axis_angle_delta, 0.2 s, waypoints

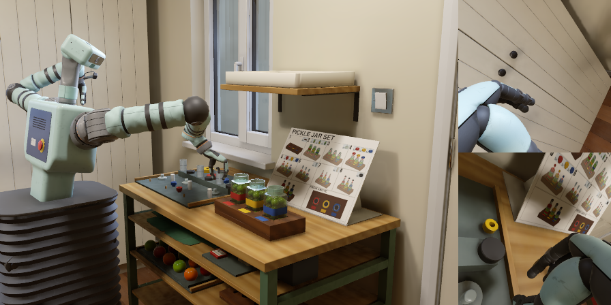R 534 -271 89, 0 0 -100, 62 -78 0, 15, tips 13 19 104, 13 56 105, 5 37 62. L 306 468 345, 0 -1 -100, -41 -91 1, 81, tips 13 10 103, 18 -89 104, 3 -90 105. Base. Camera -529 -1642 525, 62 76 -19, 78 -63 -1

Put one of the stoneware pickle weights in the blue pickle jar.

right position: 0.8 3.4 -1.2; rotation: -0.01 0.01 -1.00 4.5; gripper: 0.6; thumb: 0.1 0.9 -0.2; index: 0.1 -0.7 -0.2; middle: 0.0 0.0 -0.1
left position: -0.1 0.0 0.0; rotation: -0.76 -0.65 0.10 0.1
base: 0.0 0.0 0.0
